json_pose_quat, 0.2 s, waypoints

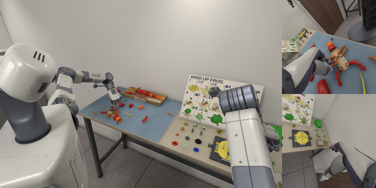R 633 -129 289, 0 0 -100, 100 0 0, 96, tips 15 -12 123, 21 106 124, 4 106 125, -13 107 122, -28 104 102. L 311 640 33, 0 -1 -100, -31 95 -1, 0, tips 16 -38 125, 17 -55 126, 7 -44 66, -10 -41 59, -22 -40 54. Base. Camera 228 -386 685, 24 85 -48, 96 -29 -3
{"right": {"position": [0.633, -0.129, 0.289], "rotation": [0.000, 0.707, 0.707, 0.000], "gripper": 0.096, "thumb": [0.015, -0.012, 0.123], "index": [0.021, 0.106, 0.124], "middle": [0.004, 0.106, 0.125], "ring": [-0.013, 0.107, 0.122], "little": [-0.028, 0.104, 0.102]}, "left": {"position": [0.311, 0.640, 0.033], "rotation": [0.001, 0.158, -0.987, 0.003], "gripper": 0.000, "thumb": [0.016, -0.038, 0.125], "index": [0.017, -0.055, 0.126], "middle": [0.007, -0.044, 0.066], "ring": [-0.010, -0.041, 0.059], "little": [-0.022, -0.040, 0.054]}, "base": [0.000, 0.000, 0.000]}

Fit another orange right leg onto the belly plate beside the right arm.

{"left": {"position": [0.313, 0.641, 0.031], "rotation": [0.001, 0.126, -0.992, 0.003], "gripper": 0.001, "thumb": [0.018, -0.047, 0.122], "index": [0.017, -0.046, 0.124], "ring": [-0.010, -0.041, 0.060], "little": [-0.021, -0.040, 0.054]}}
